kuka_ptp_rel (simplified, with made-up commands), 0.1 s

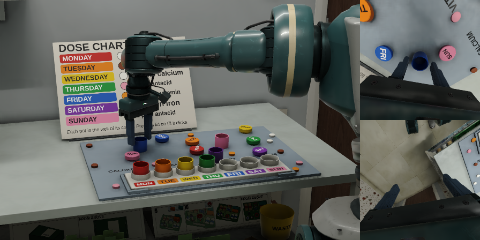R joints 95 40 -84 114 -83 96 -105, 396 -129 239, 0 0 -100, 0 100 0, 110. L joints 70 70 -88 63 -88 71 -135, 449 569 45, 0 0 -100, -79 61 -1, 54. Torso joints 414. Base. Camera -1117 333 641, 94 7 -32, 8 -100 1

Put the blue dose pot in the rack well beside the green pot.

L: PTP_REL {A1 -0.18, A2 -0.04, A3 -0.02, A4 -0.18, A5 0.09, A6 -0.19, A7 -0.16}
L: GRIP(34.7)
